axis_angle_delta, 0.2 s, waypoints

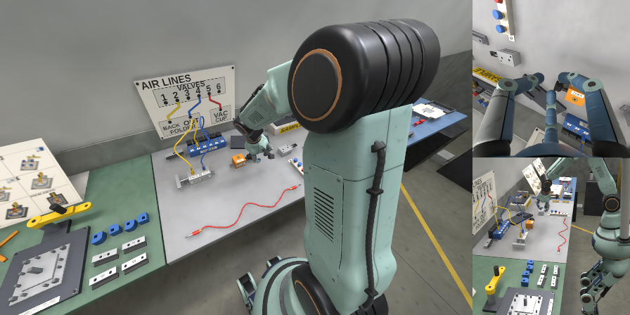R 445 -132 989, 11 -37 -92, 35 88 -31, 28, tips 0 -22 147, 19 10 147, -19 11 146. Base. Head -25 48. Camera 44 177 1521, 61 -28 -74, -42 -91 0

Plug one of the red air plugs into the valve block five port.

position: -4.8 -1.8 -0.8; rotation: -0.78 0.48 0.40 9.4; gripper: 2.8; thumb: 0.0 0.0 0.0; index: 0.0 0.0 0.0; middle: 0.0 0.0 0.0
head: 0.1 0.0
